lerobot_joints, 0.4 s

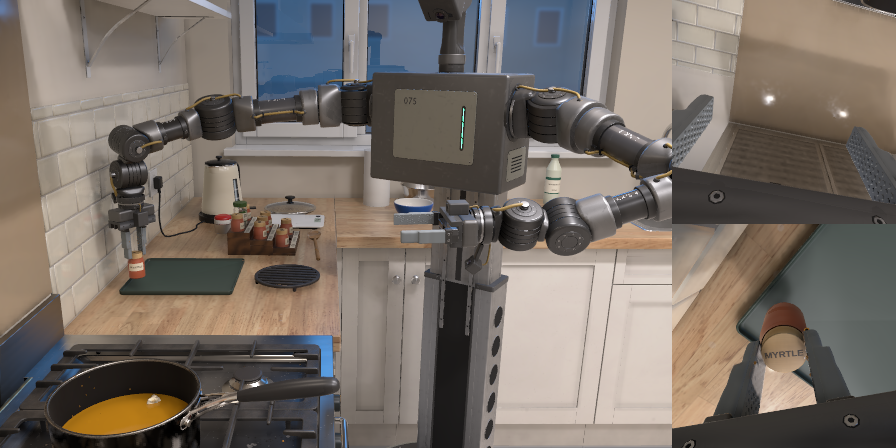R joints 84 52 -105 40 -74 12 -12, 534 -640 1010, 0 0 -100, -100 -3 0, 33. L joints 67 62 -99 124 20 -6 65, 532 154 1209, 60 -80 -3, 80 60 0, 109. Torso joints 899. Base. Camera 1454 673 1496, -78 -57 -26, -59 81 1
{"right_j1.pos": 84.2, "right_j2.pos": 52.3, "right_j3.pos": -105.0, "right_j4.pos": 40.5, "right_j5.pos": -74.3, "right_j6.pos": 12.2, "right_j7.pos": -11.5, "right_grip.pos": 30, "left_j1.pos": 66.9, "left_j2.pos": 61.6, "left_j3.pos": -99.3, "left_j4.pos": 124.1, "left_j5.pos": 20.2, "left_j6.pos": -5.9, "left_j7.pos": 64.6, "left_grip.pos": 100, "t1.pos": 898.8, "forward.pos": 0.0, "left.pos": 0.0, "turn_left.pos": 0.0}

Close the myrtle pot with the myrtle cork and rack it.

{"right_j1.pos": 86.3, "right_j2.pos": 53.2, "right_j3.pos": -104.7, "right_j4.pos": 42.1, "right_j5.pos": -76.4, "right_j6.pos": 11.3, "right_j7.pos": -11.3, "right_grip.pos": 18, "left_j1.pos": 66.8, "left_j2.pos": 61.7, "left_j3.pos": -99.3, "left_j4.pos": 124.2, "left_j5.pos": 20.3, "left_j6.pos": -5.8, "left_j7.pos": 64.5, "left_grip.pos": 100, "t1.pos": 899.2, "forward.pos": -0.1, "left.pos": 0.0, "turn_left.pos": 0.0}
